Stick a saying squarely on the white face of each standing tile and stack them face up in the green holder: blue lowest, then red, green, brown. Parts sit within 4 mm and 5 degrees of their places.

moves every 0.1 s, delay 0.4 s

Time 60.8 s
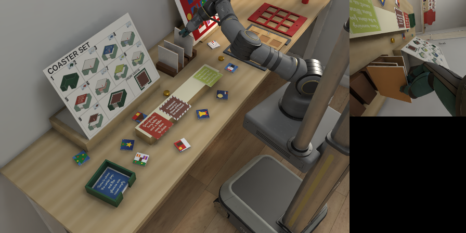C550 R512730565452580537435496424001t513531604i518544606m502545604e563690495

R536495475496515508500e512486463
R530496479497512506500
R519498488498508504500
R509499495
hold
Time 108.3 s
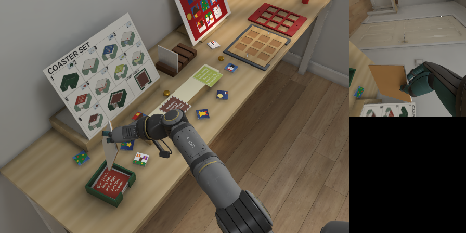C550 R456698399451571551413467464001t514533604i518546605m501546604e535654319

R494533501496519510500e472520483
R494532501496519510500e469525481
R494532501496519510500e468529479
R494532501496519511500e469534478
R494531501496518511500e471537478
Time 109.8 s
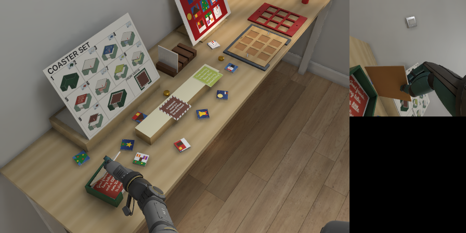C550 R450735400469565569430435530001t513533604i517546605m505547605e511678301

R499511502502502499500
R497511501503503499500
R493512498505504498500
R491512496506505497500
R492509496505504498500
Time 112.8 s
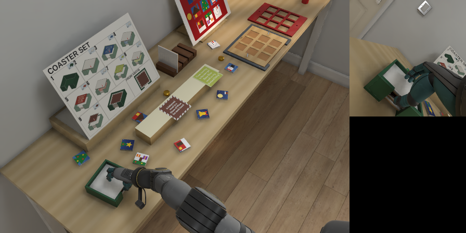C550 R452759397466592518418462542046t513507604i517565605m503566605e516671330

R518470492506500511500
R517465492507500513500
R515469493506500513500
R510480496504500508500
R505491499502500504500
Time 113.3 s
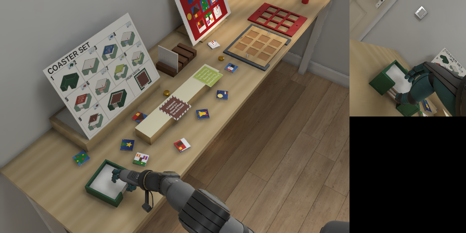C550 R457756395461590520420456541040t513512604i517565605m503566605e517669328

hold
hold
hold
hold
hold
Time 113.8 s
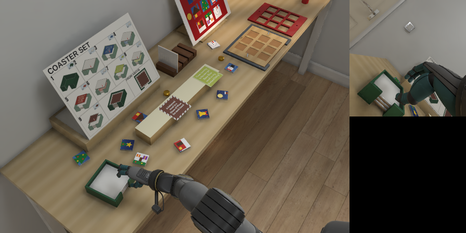C550 R462745392449582527427442537040t513512604i517565605m503566605e523663325

hold
R500501500
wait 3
R500499501
B504495500
B512485500
B520474501
B526465501
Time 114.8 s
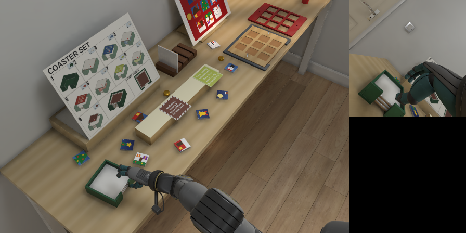C550 R462746392449582527427442537040t513512604i517565605m503566605e523663325

B532458501
B536453501
B537450501
B537451500
B535454500
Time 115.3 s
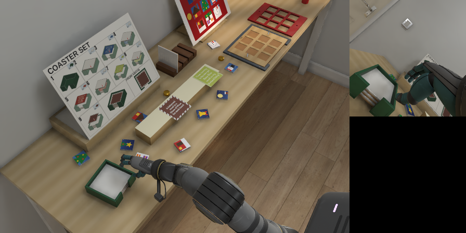C550 R464745405448581527427442537040t513512604i517565605m503566605e525663337

B531460501
B525468501
B517477500
B509487500
hold
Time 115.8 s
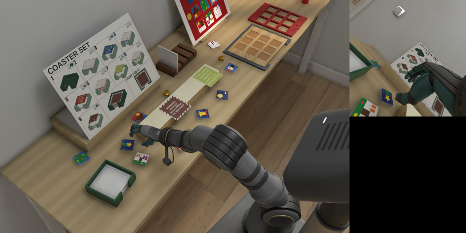C550 R469745437448582526427442537040t513512604i517565605m503566605e530663369

hold
hold
hold
hold
R515500513500501500500t500505500i501495500m500495500
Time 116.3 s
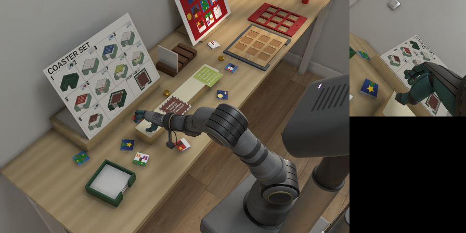C550 R471745450448582526427442537040t513512604i517565605m503566605e533663382

R530500526500502500500
R541500536500503500500i500495500m500495500
R544500538t500504500i500497500m500496500
R545499539500503500500t500499500i500499500m500499500e502507523
R546499539499503500500t500507499i500495499m500497499e501509524
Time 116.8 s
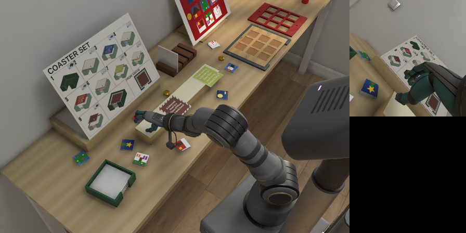C550 R472745450448581526427442537039t513513604i517564605m503565605e533663383

R546500539500503500500t499501500i500499500m500499500
R546500540500503500500t500505500i500496500m500498500
R546500540500503500500t501512497i500492498m500495499
R546500539500503500500t500500501i500502500m500501500
R545500539500503500500e508516529
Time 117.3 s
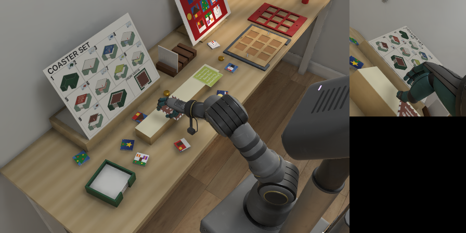C550 R492745468450582529429442540029t513518604i518559605m503559605e534665393

R545500539500503500500i500506501m500503501e509518529
R545500539500503500500e512519530
R546500539500503500500e516519530
R546499539500504500500e519519530
R546499539e522520529
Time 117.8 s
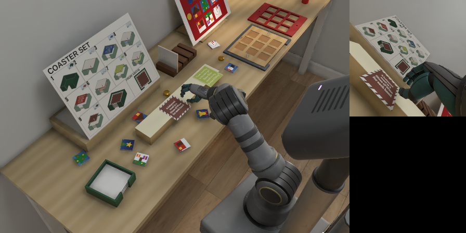C550 R514745486451582531431442544021t513523604i518556605m503558605e538671408

R545499539500503500500e525522528
R545500539500504500500
R544501538
R542503536501503500500
R529511528501503500500
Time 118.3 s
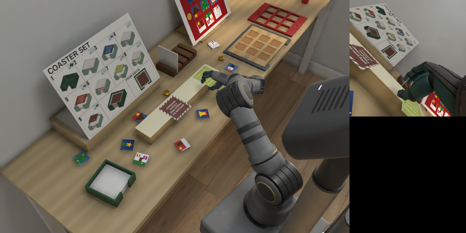C550 R536745505452582532433442547025t513520605i518558605m503559605e545680422

R515517519
R504514509
hold
hold
hold
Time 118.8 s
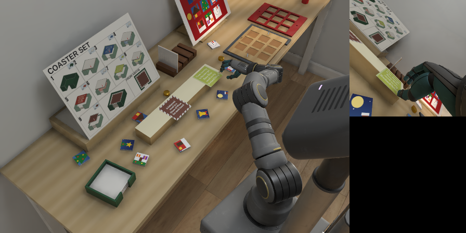C550 R555747522454582534435443550026t513520605i518558605m503559605e560692433

hold
hold
R496508503
R492516506500500499500
R488517510
R485511511
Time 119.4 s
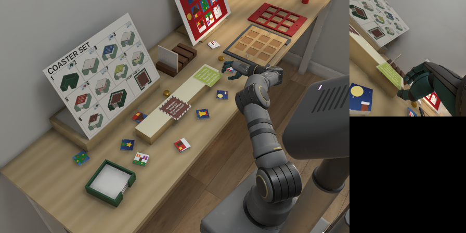C550 R556751524454582535436442550026t513520605i518558605m503559605e562696435

R484504512
R484499511
R490493507
R496490503
R500491500
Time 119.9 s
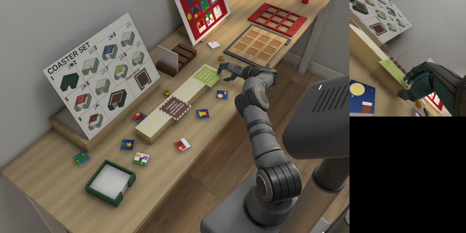C550 R552756528455582535435443550026t513520605i518558605m503559605e562700436

hold
hold
hold
Rt500505500i500498501m500497500
Rt500507500i500496501m500495500
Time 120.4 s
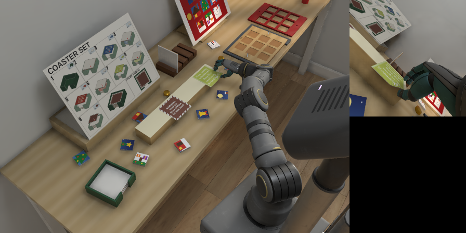C550 R549753530455582535435443550026t513520605i518558605m503559605e562701436

Ri500495500m500495500
Rt500506500i500493500m500494500
Rt500506500i500493500m500494500
Rt500506500i500494500m500494500
Rt500506499i500493499m500494499
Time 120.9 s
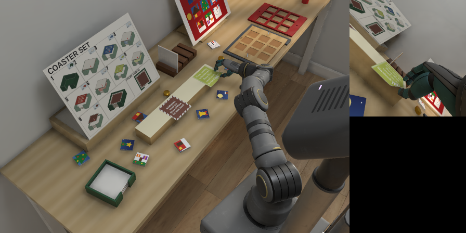C550 R549753530455582535435443550019t513525605i518556606m503556605e562700436

Rt500506499i500493499m500494499
Rt500505500i500494500m500495500
Rm500495500
R499500500501500499500t501510496i499493497m501498499
R497499499505500496500t502522489i498486493m501494496
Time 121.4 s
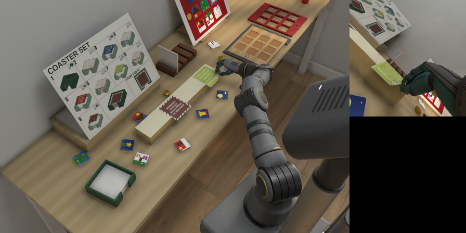C550 R549753530455582535435443550001t513533605i518547606m503547605e562700436

R496497498510500492500t504530482i498481489m501492494
R495496496514500489500e479490492
R495496495516500488500t505528485i501480490m500490495e478490491
R495497494516500487500
R495498493516500487500
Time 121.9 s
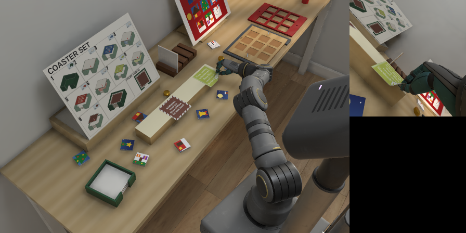C550 R548753530457582538433443548000t512535604i515544605m504544605e561700435

R495499493516500487500
R495500493516500487500
R495500493516500487500
R495501493516500487500
R495502493516500487500
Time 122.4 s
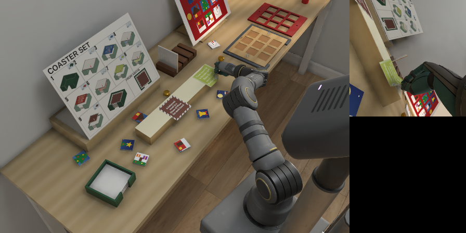C550 R546751528473576559422447534000t512536604i518543605m501544605e551695431

R495503493516500488500
R496504493515500488500
R496504494512500490500
R497503496507500493500
R499501497503500497500
